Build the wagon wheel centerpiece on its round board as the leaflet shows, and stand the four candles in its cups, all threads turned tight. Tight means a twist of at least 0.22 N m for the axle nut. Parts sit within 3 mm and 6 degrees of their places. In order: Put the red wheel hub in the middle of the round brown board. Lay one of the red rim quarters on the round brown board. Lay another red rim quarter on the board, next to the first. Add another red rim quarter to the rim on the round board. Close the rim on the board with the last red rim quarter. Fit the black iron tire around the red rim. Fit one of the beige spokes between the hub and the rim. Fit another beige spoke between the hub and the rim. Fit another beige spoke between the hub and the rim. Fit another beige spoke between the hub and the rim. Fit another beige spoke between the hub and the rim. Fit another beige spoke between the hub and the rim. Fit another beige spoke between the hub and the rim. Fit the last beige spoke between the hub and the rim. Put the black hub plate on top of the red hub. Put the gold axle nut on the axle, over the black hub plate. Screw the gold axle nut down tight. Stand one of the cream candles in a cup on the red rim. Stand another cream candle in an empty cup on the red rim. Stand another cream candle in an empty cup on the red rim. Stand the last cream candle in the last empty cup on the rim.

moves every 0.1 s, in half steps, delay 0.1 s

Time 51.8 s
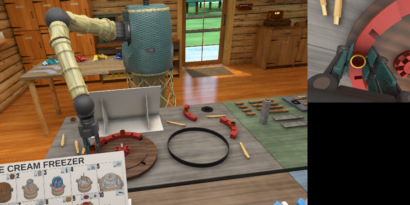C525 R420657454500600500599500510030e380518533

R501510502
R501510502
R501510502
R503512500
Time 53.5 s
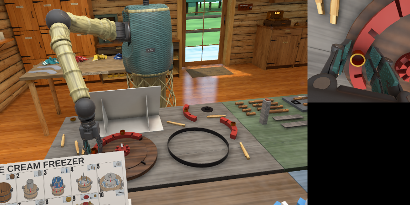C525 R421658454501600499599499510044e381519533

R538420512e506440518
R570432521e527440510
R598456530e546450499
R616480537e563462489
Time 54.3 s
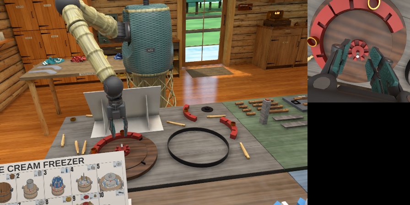C525 R456640465500600499599500511044e399501532

R621500538e583486489
R623502540e587488491
R623502540e589492493
R621502538500498500500e588496496
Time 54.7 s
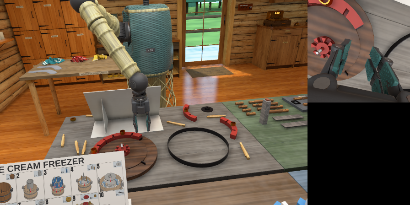C525 R483640474500600499599500511044e419498530

R621502538e588498498
R623502540
R621502541
R621504548e587504508
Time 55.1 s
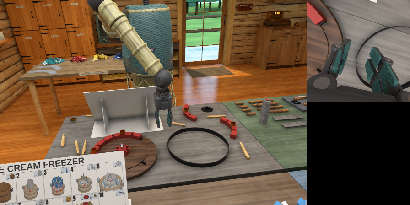C525 R510640482499600499599501512044e439498529

R614508556
R602512572500498497500
R586516588e578488523
R563522605e573480529
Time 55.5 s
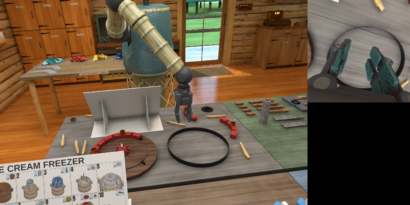C525 R535641495500600499599500512044e460498532

R544526616e572476535
R522528620500498500500e565470539
R509530625e566468544
R500532623e552480534
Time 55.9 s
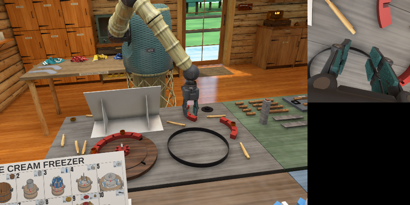C525 R546647520500600499599500513044e477493539

R496532624e528500515
R496530614e510514497
R497528601e505522489
R499522574e498524487
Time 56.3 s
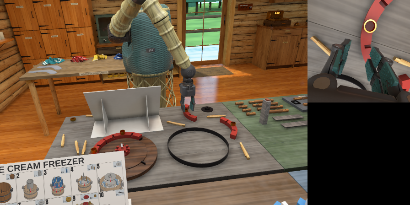C525 R546652543500600499599500514044e486492544

R501516549e492522486
R499510523e491514487
R497504507e493504493
Re493498497
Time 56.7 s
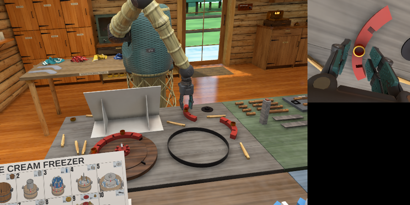C525 R546656558500600499599500514044e486497542

hold
R500504500
R500508500e493508493
R503512500e488516487
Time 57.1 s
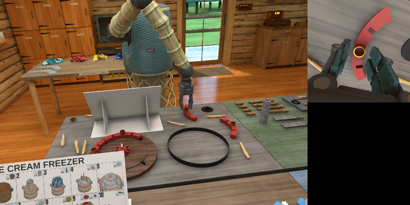C525 R545657558500600499599500514044e486497542

R503512500e487518485
R503512500e485518483
R501512502e485520483
R500514500e484518485
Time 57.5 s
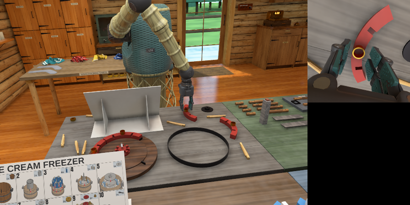C525 R546659558500600499599500514044e483501538

R500514500e484522485
R500514500e484522485
R500512500e490516490
R501514502e495510494
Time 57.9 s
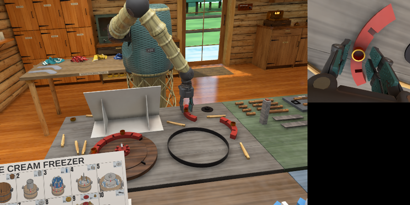C525 R546661558500600499599500514044e480507535

R501514502
R500512500
R500512500e498506497
R501514502e490518490
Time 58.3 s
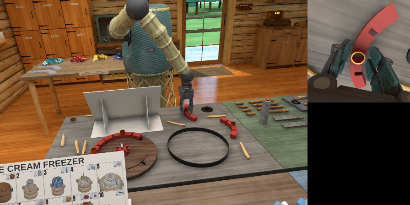C525 R546664558500600499599500514044e481509534

R501514502e485524486
R500514500e481526484
R502510499e487518489
Re495504496
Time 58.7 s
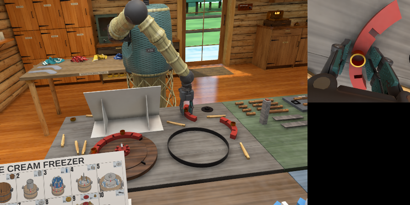C525 R546666558500600499599500514044e478515531

hold
hold
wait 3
R498502501
hold
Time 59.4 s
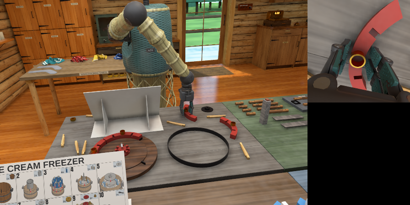C525 R546667558500600499599500514044e477516531

hold
R500502500500500500480
hold
R500500500
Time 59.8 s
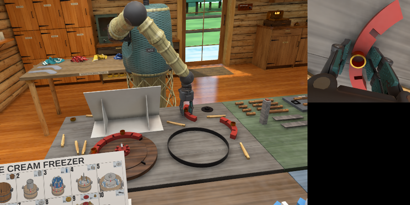C525 R546667558500600499599500514044e477516531

hold
R500498500
R501498502500500500494
R500496500
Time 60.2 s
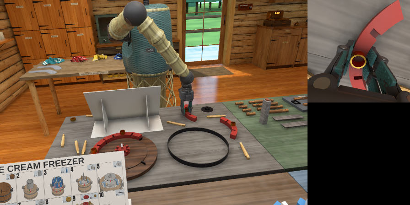C525 R546667558500600499599500514030e477515531

R498482494
R497466482e472474498
R491466460500496500500e454480491
R484476433500492500500e442490485
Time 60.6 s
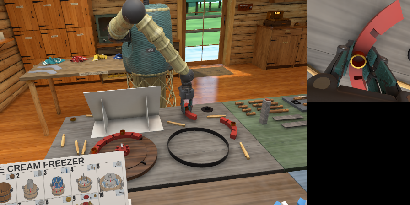C525 R546662556500600499599500514030e474512531

R480484404500484500500e428502478
R476488384500476500500e421512476
R474488378500468500500e418522475
R473488374500462500500e423522479
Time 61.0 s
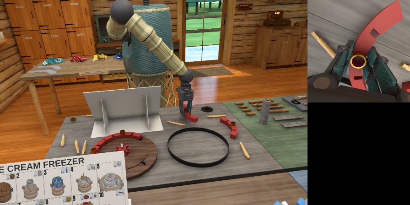C525 R541657537500600499597500525030e460513526

R474488376499462498500e434524484
R474488376497462500500e438528486
R470488376497460500500e445528488
R467490379498460501500e449530490
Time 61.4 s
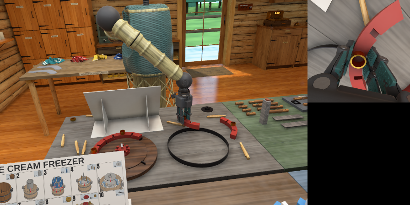C525 R535654509500600500585500552030e444520522

R459490379498460501500e451534491
R450492383499460498500e451528494
R438492390497462500500e448524496
R427494395497462500500e448528496
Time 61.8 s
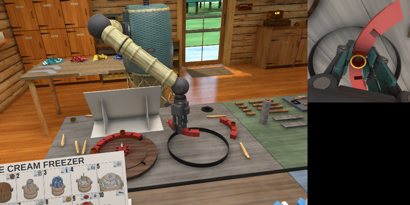C525 R526652482500600500566500575030e433528520

R420496403497460500500e444526498
R412498408498460501500e440526502
R406500417498460501500
R399502422498460501500
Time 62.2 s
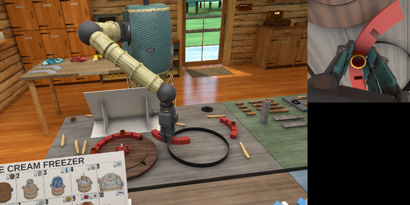C525 R508650460500600500540500591030e420535519

R398502423498462501500e443524507
R398502423500462500500
R398502423500462500500
R399502425497466500500
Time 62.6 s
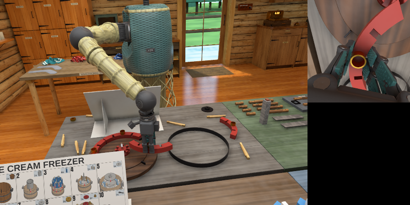C525 R485650443500600500512500599030e409541520

R404502429497474500500e469528505
R410506434498482501500e479530505
R436520452498490501500
R461530469
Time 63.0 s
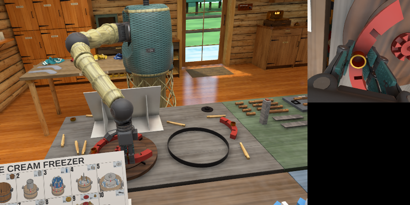C525 R464651428501600500491500600030e403547521

R486526488
R498512497498500501500
hold
hold
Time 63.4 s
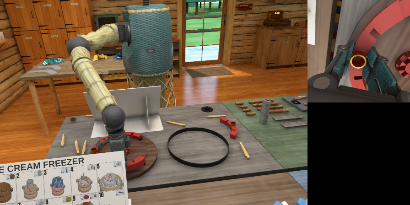C525 R458656423500600499489501599030e404552521

R503502500
hold
hold
R501500502
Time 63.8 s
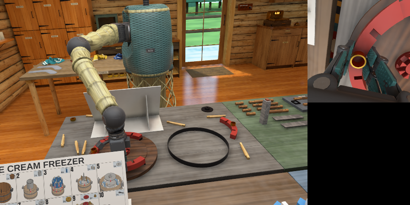C525 R458656423500600499489501599030e404552521

hold
R501500502
hold
R501500502
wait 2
R501502502
R501504504502498499500
R499506506
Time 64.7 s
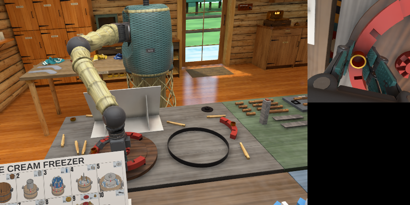C525 R458656424500600499489501599030e404551521

R500508503
R501510502
R501510502
R500508500
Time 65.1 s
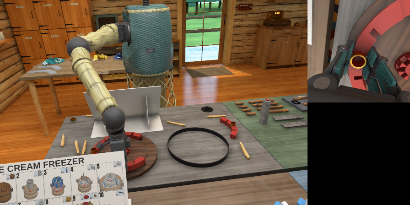C525 R458657424501600500488500599030e404552521

R500508500
R501510502
R503510500
R501508502
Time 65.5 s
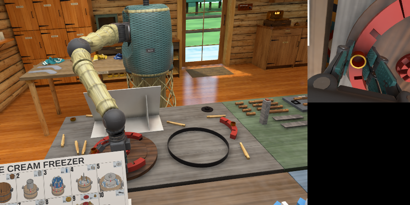C525 R458659425501600500488500599030e404554521

R501506504
R501506504
hold
R501504502
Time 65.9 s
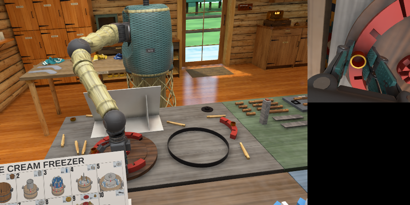C525 R458661425501600499489501599030e404554521

hold
hold
R501502502500500500514
hold
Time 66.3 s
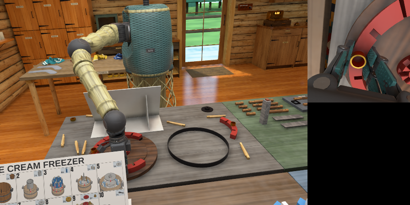C525 R458661425500600500489501599030e404554521

R501500502
R500494500
R501474502e487488502
R505450504
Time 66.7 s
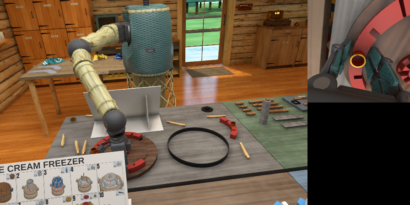C525 R458661425500600500489500599044e404554521

R519426516500504500500
R538414532500510500500
R567432555500520500500e490434507
R588462574503530500500e507448503
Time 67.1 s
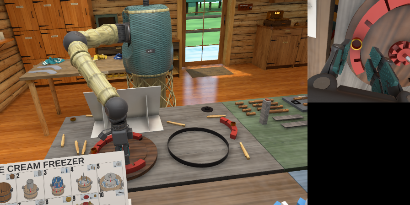C525 R462646429501600499492501600044e401543522

R600486583503536500500e520454500
R604498585502540499500e530460498
R606502592502542499500e539464496
R604500590501542502500e545468497
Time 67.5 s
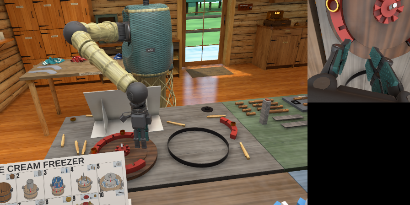C525 R483640446501600499518501598044e404533522

R605502587501542502500
R606504586502542499500
R607506583502540499500e569474497
R609506579502540499500e579482497
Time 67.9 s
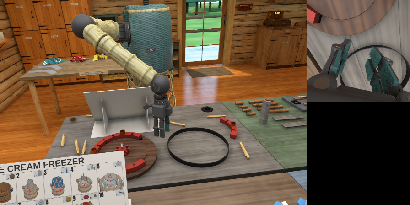C525 R506640465500600499549501587044e417525521

R614512573502542499500e590486499
R618516568500542500500e597492501
R619518562500542500500e604500504
R620520557502542499500e605506508
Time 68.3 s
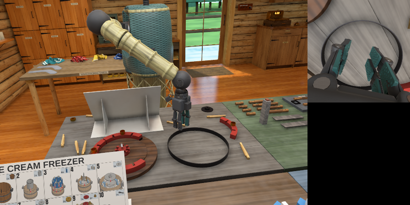C525 R532642481500600499574501568044e437522521

R623522551502540499500e613514512
R627524549500540500500e614518518
R626526547500542500500e615524523
R626526547499542498500e614526528
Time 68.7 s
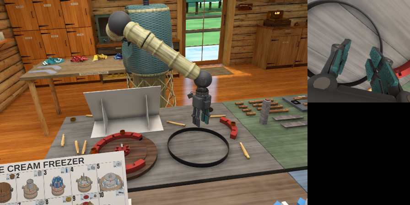C525 R559647493499600500591501541044e462526523

R624526546499538498500e613532534
R623526544499534498500e608534540
R619524542499526498500e601544541
R605522540499516498500e577560531
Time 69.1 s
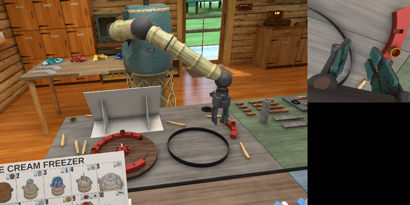C525 R587652503499600500599501513044e488534531

R580518529e551556523
R549516516e529544513
R522508506e510526503
R507502503499500498500
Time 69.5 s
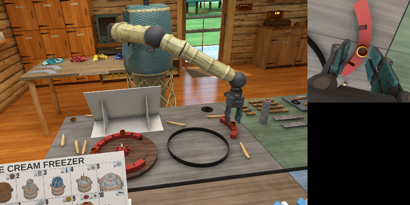C525 R605656510499600500600501505044e501546537

hold
hold
hold
hold
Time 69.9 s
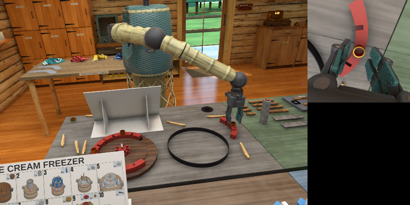C525 R605656510500600499600500505044e501547537

R499504498
R498504497
hold
hold
hold
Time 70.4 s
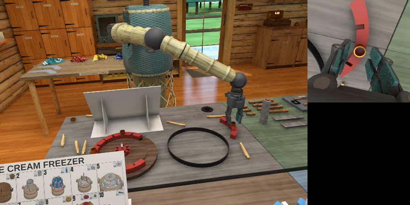C525 R605657509500600499600500505044e500547537

R501504502
R500508500
R500512500
R500514500500502500500
R501514502
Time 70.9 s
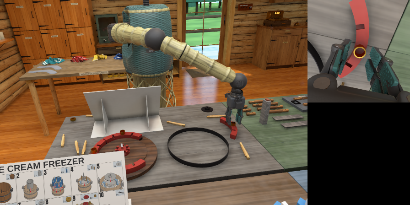C525 R605658509500600499600500505044e501548537

R500512500e496510498
R500512500e494516495
R500514500
R501514502
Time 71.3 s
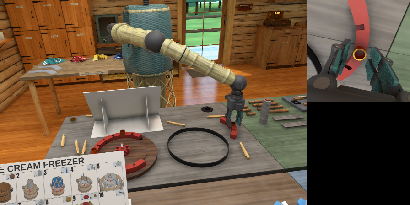C525 R605661509500600499600500504044e500551537

R501512502
R498512501e492516496
R498512501e492516496
R500514500e500510500
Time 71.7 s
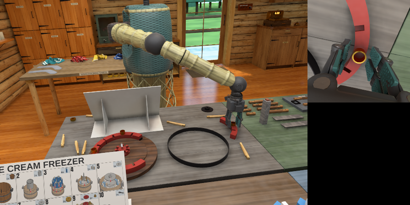C525 R605663510500600499600500504044e500554536

R501514502e506508501
R501512502
R500512500
R500512500
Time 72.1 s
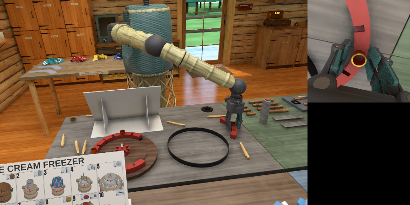C525 R606665510500600499600500504044e500556537

hold
hold
hold
R499502498500500500480
